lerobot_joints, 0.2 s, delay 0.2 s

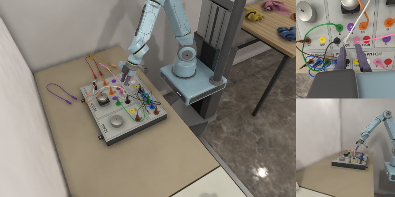R joints 34 18 53 126 -60 25 47, 511 82 145, 47 6 -88, 14 -99 0, 23. Torso joints 428. Base. Camera 796 850 918, -32 -59 -74, -87 49 -2
{"j1.pos": 33.7, "j2.pos": 18.0, "j3.pos": 52.9, "j4.pos": 126.2, "j5.pos": -60.1, "j6.pos": 25.0, "j7.pos": 47.1, "grip.pos": 32, "t1.pos": 428.4, "forward.pos": 0.0, "left.pos": 0.0, "turn_left.pos": 0.0}

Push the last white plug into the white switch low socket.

{"j1.pos": 50.5, "j2.pos": 25.9, "j3.pos": 68.2, "j4.pos": 115.8, "j5.pos": -48.6, "j6.pos": 43.4, "j7.pos": 8.4, "grip.pos": 32, "t1.pos": 428.3, "forward.pos": 0.0, "left.pos": 0.0, "turn_left.pos": 0.0}
